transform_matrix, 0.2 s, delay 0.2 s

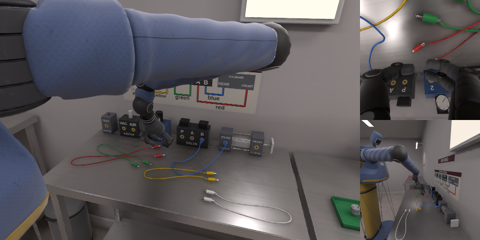R 755 -201 68, 46 -5 -88, 20 98 4, 23, tips 0 -23 159, 15 22 161, -15 22 160. Base. Camera -143 -530 636, 88 23 -43, 25 -97 1
matrix: -0.864 0.197 0.463 0.755 0.194 0.979 -0.055 -0.201 -0.464 0.042 -0.885 0.068; gripper: 0.023; thumb: 0.000 -0.023 0.159; index: 0.015 0.022 0.161; middle: -0.015 0.022 0.160
base: 0.000 0.000 0.000

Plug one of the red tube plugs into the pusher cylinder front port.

matrix: -0.806 0.554 0.207 0.742 0.565 0.825 -0.012 -0.196 -0.177 0.108 -0.978 0.052; index: 0.015 0.023 0.160
